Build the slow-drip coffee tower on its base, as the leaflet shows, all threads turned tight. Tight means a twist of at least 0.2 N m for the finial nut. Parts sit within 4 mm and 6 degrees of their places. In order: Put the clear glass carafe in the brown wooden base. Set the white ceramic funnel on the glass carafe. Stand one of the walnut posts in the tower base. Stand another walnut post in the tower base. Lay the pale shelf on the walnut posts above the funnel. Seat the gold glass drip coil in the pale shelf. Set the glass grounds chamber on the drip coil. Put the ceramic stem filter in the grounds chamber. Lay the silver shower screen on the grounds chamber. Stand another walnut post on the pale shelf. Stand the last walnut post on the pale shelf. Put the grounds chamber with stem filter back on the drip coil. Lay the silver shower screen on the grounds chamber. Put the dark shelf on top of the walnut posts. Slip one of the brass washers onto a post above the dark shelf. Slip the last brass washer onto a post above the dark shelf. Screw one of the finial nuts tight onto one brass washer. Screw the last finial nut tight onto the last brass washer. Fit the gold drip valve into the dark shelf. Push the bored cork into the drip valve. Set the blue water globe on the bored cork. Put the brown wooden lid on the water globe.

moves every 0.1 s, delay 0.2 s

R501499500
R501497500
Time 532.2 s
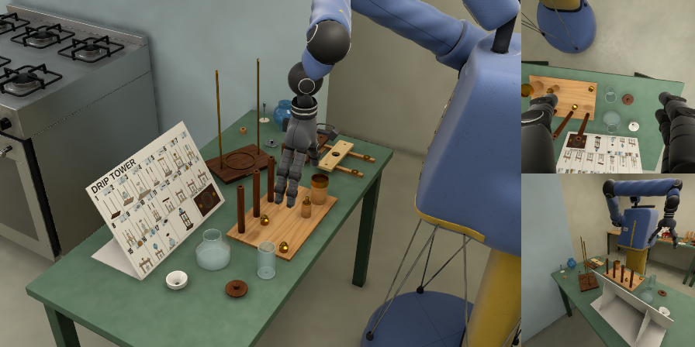C534 R530694533499600500454500411152t500408677i515590678m485590678e556602638

R502493500e499495501
R502488500e499489501
R501482500e499484501
R501478500e500481501
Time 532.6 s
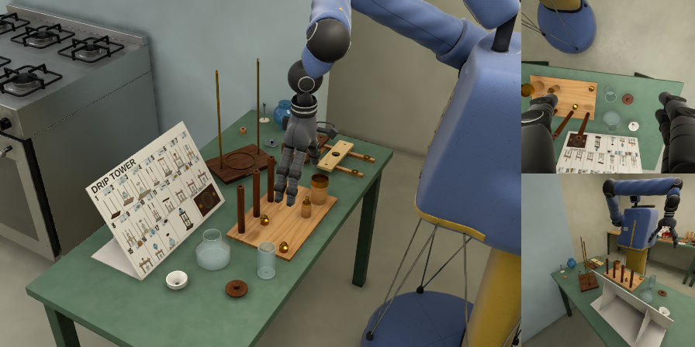C534 R530692533500600500454500411152t500408677i515590678m485590678e556601638

R501473500e501478501
R502474500e501478501
R502477500e500480501
R501479500e499481501
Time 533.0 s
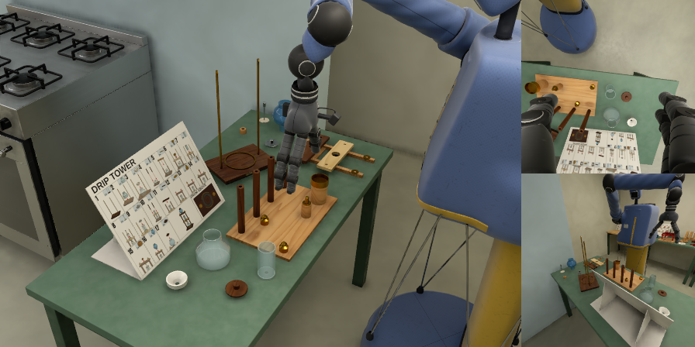C534 R530683533500600500454500411152t500408677i515590678m485590678e556592638

R501478500e499480501
R501477500e499479501
R502477500e499479501
R502477500e500479501
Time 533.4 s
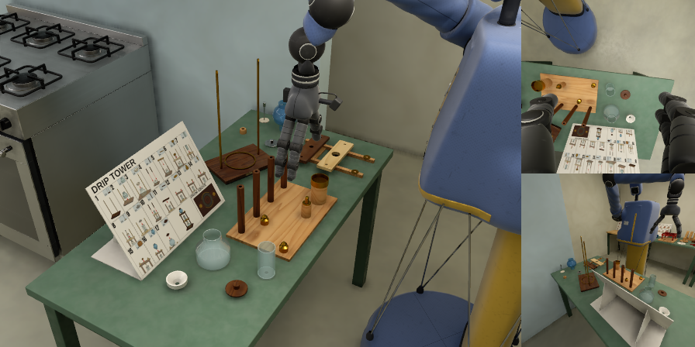C534 R530674533500600500454500411152t500408677i515590678m485590678e556583638

R501479500e500480501
R501478500e499481501
R501478500e499480501
R501477500e500479501
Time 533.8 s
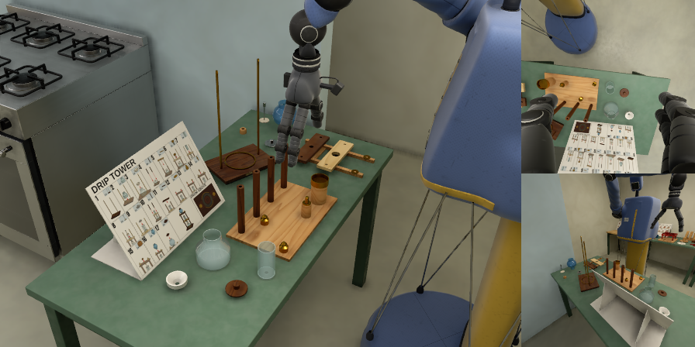C534 R530665533500600500454500411152t500408677i515590678m485590678e556574638

R502478500e500480501
R502479500e499482502
R501480500e499481502
R501479500e499480501
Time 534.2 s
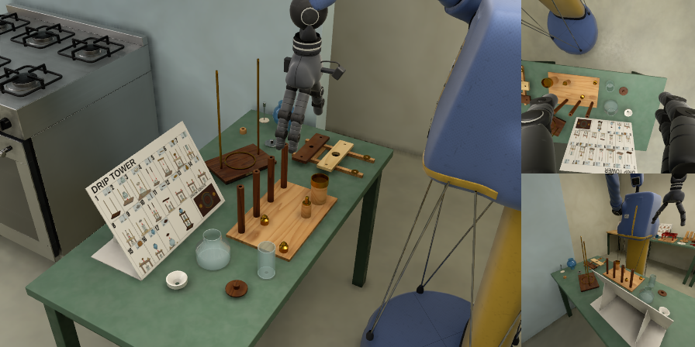C534 R530655533500600500454500411152t500408677i515590678m485590678e556565638

R502478500e499480501
R502480500e498482502
R502486500e498485502
R501492500e498492501
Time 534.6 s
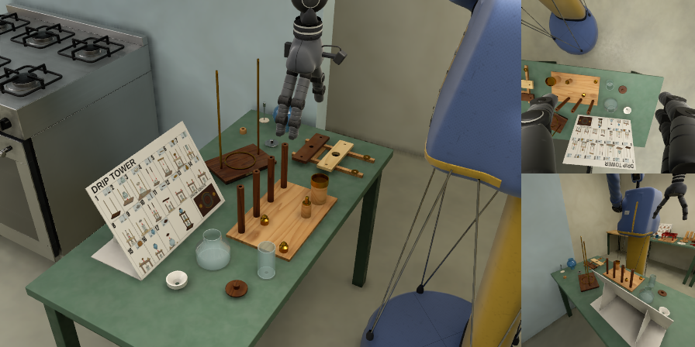C534 R530647533499600500454500411152t500408677i515590678m485590678e556556638

hold
hold
hold
hold
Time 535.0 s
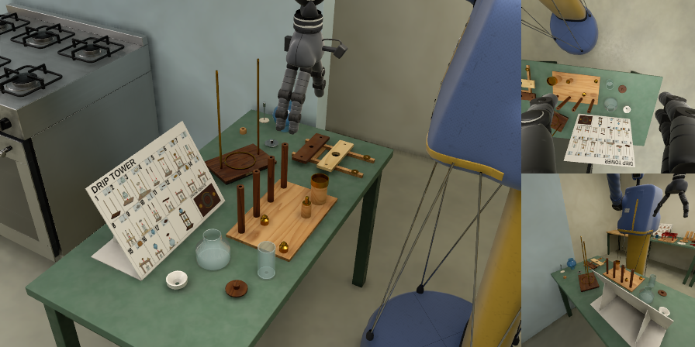C534 R530644533500600500454500411152t500408677i515590678m485590678e556552638

hold
B500502500
B499509500
B497519500
B495530499
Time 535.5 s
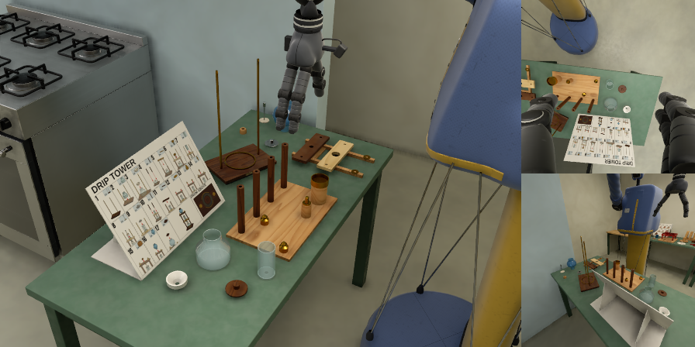C534 R530644533499600500454499411152t500408677i515590678m485590678e556552638

R500500495 B494540499
B493548500
B493554500
B492559499
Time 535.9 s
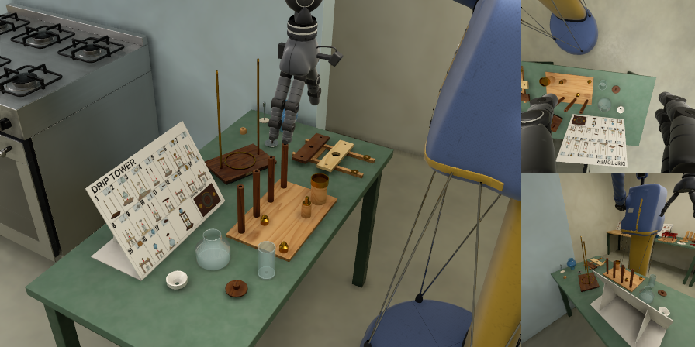C534 R525644519499600500454499411152t500408677i515590678m485590678e552552626

B491561499
B491561500
B492559500
B492555500
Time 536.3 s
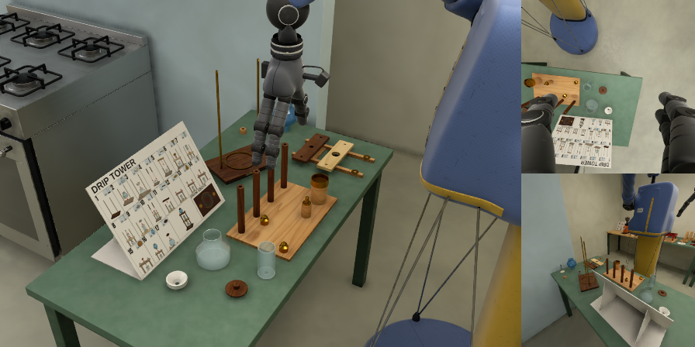C534 R517644496499600500454500411152t500408677i515590678m485590678e544552604

B493549500
B494542500
B496532499
B497522499
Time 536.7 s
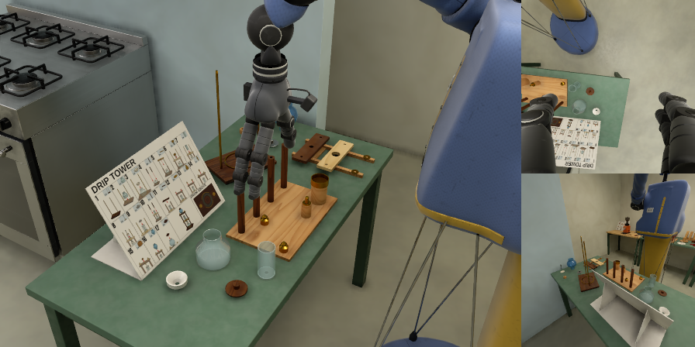C534 R509644474500600500454500411152t500408677i515590678m485590678e536552581

hold
hold
hold
hold
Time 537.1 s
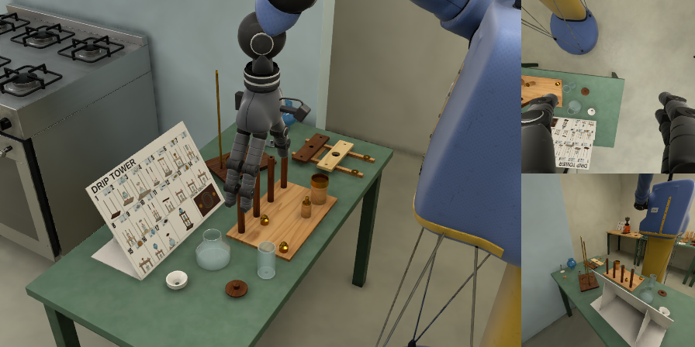C534 R507644467500600500454500411152t500408677i515590678m485590678e533552573

hold
hold
hold
hold
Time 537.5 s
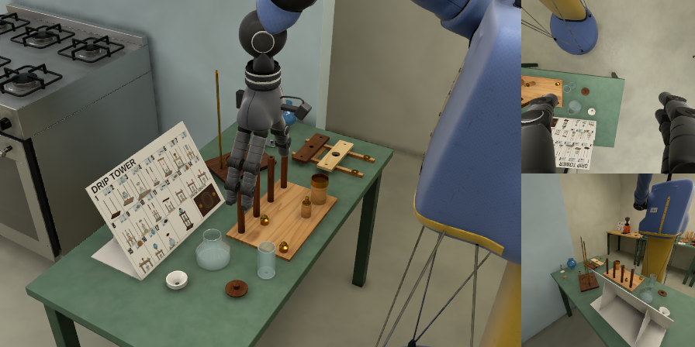C534 R507644467500600500454500411152t500408677i515590678m485590678e533552572

hold
hold
hold
hold
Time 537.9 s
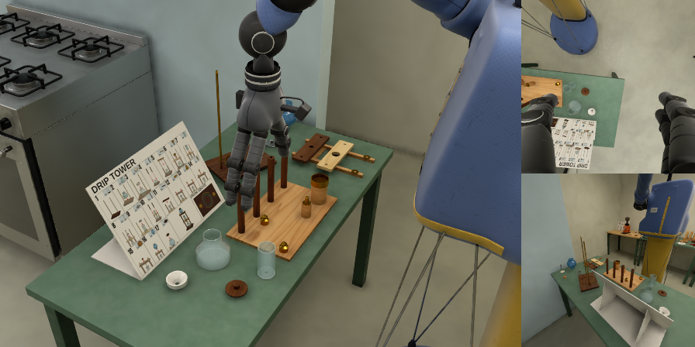C534 R507644467500600500454500411152t500408677i515590678m485590678e533552572

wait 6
R499506508t500506500i500494500m500494500e503495508
R496514518500499500500t500512500i500488500m500488500e506488515
R492522529500498500500t500511500i500489500m500489500e511481522
R490529536500498500500t500510499i500490499m500490499e512480524
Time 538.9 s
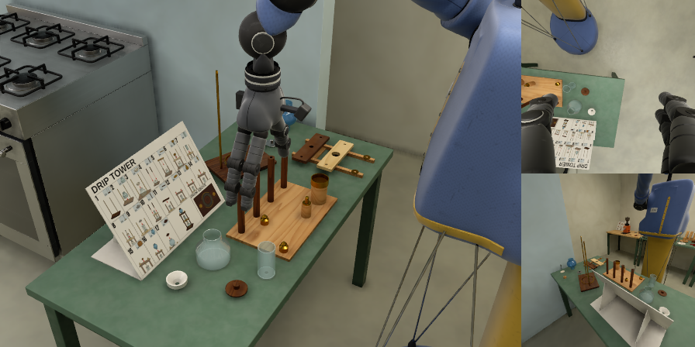C534 R506645469500600500454500411152t500409677i515589678m485589678e534551573

R490535538499498500500t500507499i500489499m500489499e505495528
R489537537499497500500t500506500i500489500m500489500e496511531
R488539536499497500500t500506500i500488500m500488500e491520530
R487539535500497501500t500507500i500487500m500487500
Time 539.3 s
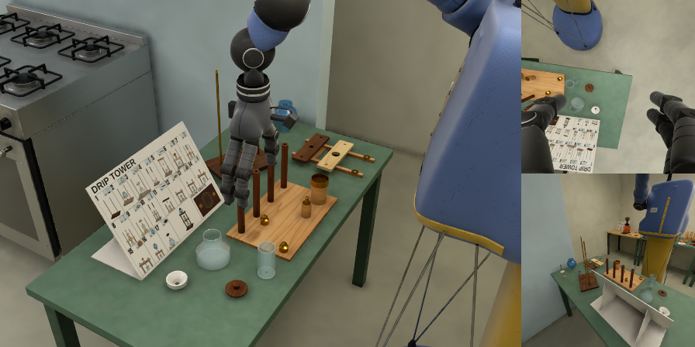C534 R502658482500600500457500410128t500424677i515574678m485574678e537544582

R488540533500496501500t500508500i500488500m500488500
R489540532500496500500t500508500i500489500m500489500
R489539531500497500500t500508500i500495500m500495500e490530526
R488540531500497501500t500509500i500496500m500496500e490531525
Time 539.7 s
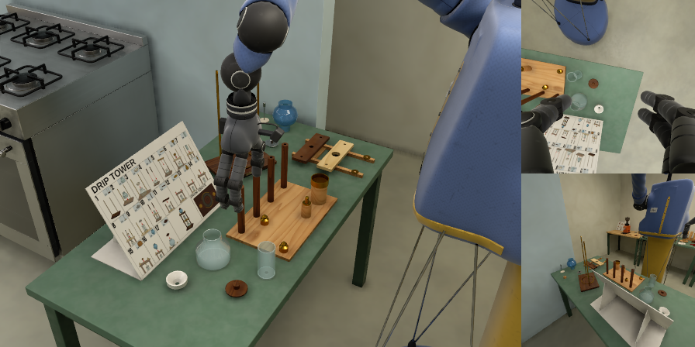C534 R496675497500600500461500408105t500432677i515559678m485559678e534553594

R488541531500496501500t500509500
R488541531500496500500t500499500i500497500m500497500
R487541531501497500500t500505500i500492500m500492500
R487541531501497501500t500503500i500499500m500499500e496524517
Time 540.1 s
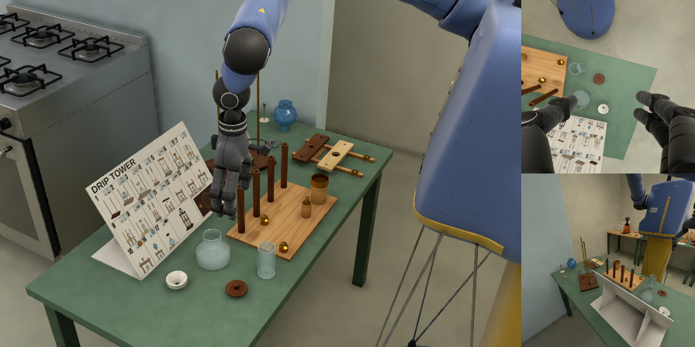C534 R491693511500600499467499406089t500442677i515553678m485553678e530565604

R487542530500496501500i500501500m500501500e496525516
R487542530500496501500t500502500i500504500m500504500e497525517
R487541531500497501500e497526516
R487541531500497501500e497527515
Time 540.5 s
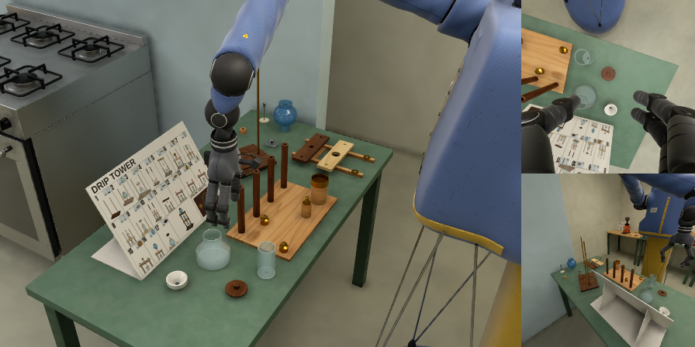C534 R485712525500600500472500404082t500445677i515550678m485550678e528576611

R486541531500497501500e497527514
R486541532500497500500e498527514
R486540532500497501500
R486538531500497501500
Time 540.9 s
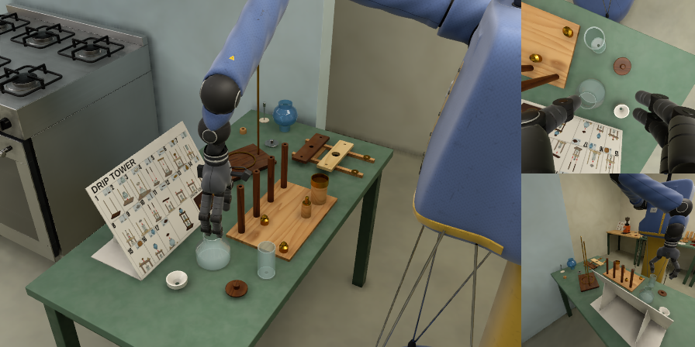C534 R479728536500600500476500403084t500446677i515552678m485552678e526587617

R489530525
R492521519
R496510510501500501500
R499503503
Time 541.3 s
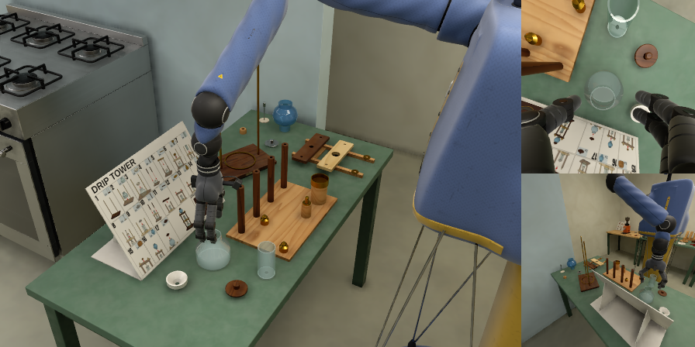C534 R472746551501600499480499402084t500446677i515552678m485552678e526598623

hold
hold
hold
hold
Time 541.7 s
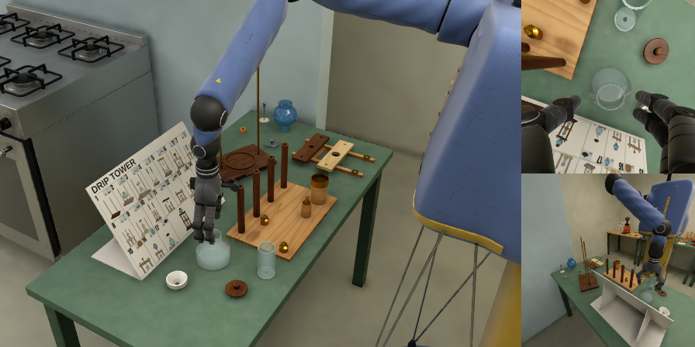C534 R471749554500600500480500402084t500446677i515552678m485552678e526600624

R500498497
hold
R500498498
hold
hold
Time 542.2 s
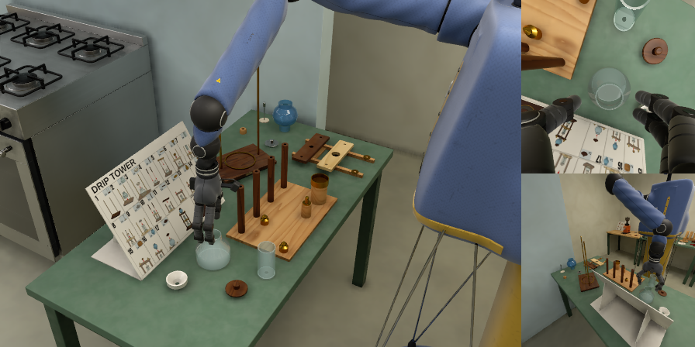C534 R471749554500600500480500402084t500446677i515552678m485552678e526600623

R501503499t500502500i500497500m500497500e499502498
R502507499t500505500i500495500m500495500
R502510498500499500500
R501512498t500505500i500495500m500495500
R501513499t500505500i500495500m500495500
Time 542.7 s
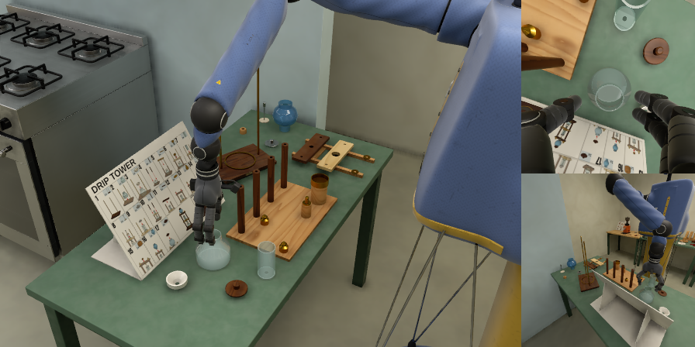C534 R471751554500600500480500402080t500447677i515550678m485550678e526600623

R501512499t500505500i500495500m500495500
R501509499t500505500i500495500m500495500
R501505499t500505500i500495500m500495500
Rt500505500i500495500m500495500
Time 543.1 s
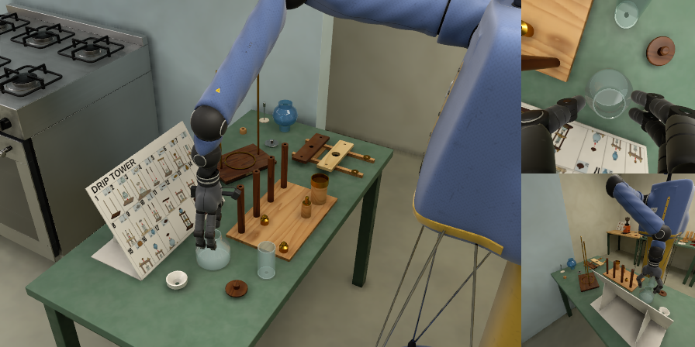C534 R471756553500600500481500402068t500454677i515544678m485544678e525604622

R500500499t500505500i500495500m500495500
Rt500505500i500495500m500495500
Rt500505500i500495500m500495500
Rt500505500i500495500m500495500
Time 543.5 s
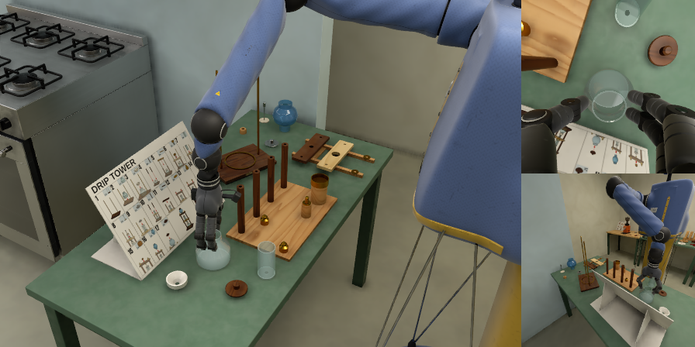C534 R471758554500600500481500402057t500459677i515539678m485539678e525606622

Rt500506500i500495500m500495500
Rt500506500i500495500m500495500
Rt500501500i500499500m500499500
Rt500506498i500496499m500496499
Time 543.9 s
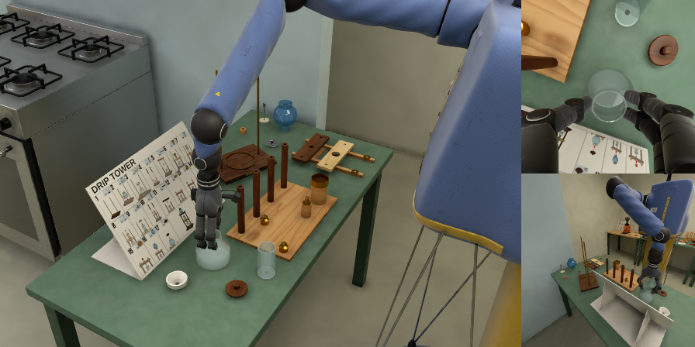C534 R471758553500600500481500402046t500465677i515534678m485533678e525606622

Rt500511497i500492498m500492498
Rt500515495i500489497m500489497
Rt500514496i500489497
Rt500515496i500488497m500489497
Rt500514496
R501497499
R501487499e501493501
R500475500e503483503
R499460502e505473504
R499450505e508466507
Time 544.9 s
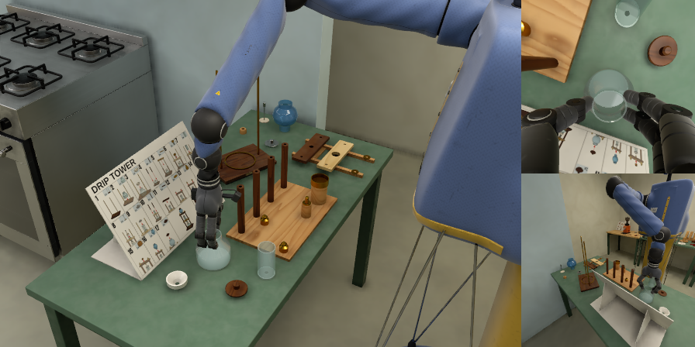C534 R471756553500600500481500402043t500467676i515533678m485532678e525605622

R497445511e511464511
R496447517e514465515
R496450525e516467518
R498454531500499499500e518469520
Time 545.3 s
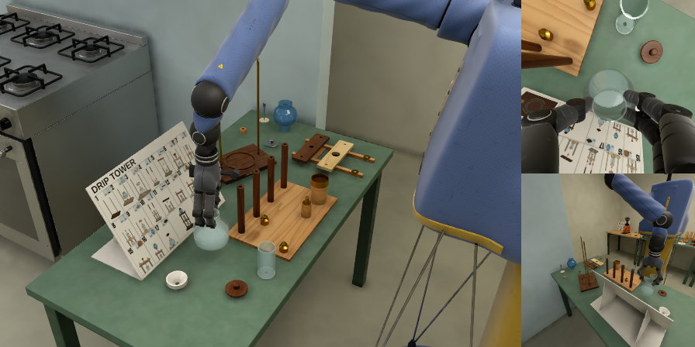C534 R471737556499600500481500402043t500467676i515533678m485532678e529590626

R501461539e521473525
R505467543e523478529
R509474547e524482531
R513481549e525486532
